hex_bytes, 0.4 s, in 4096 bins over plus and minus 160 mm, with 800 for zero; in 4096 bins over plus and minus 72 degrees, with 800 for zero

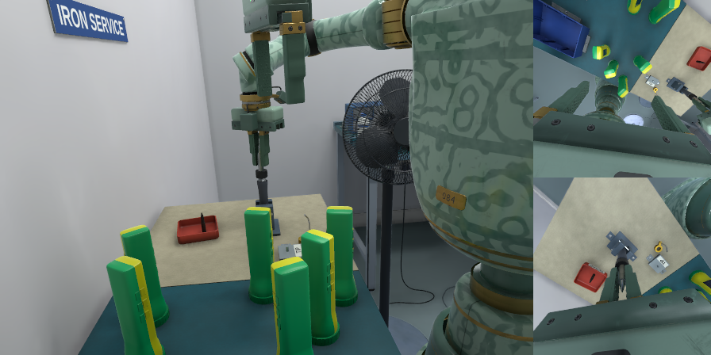R -31 224 820, 0 100 0, 86 0 -51, 12. L 11 41 484, 0 100 0, -29 0 96, 110. Base. Camera 400, -2 31 95, 100 7 0

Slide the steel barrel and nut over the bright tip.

7FC804830800800800FFF800800800800800800000800800800
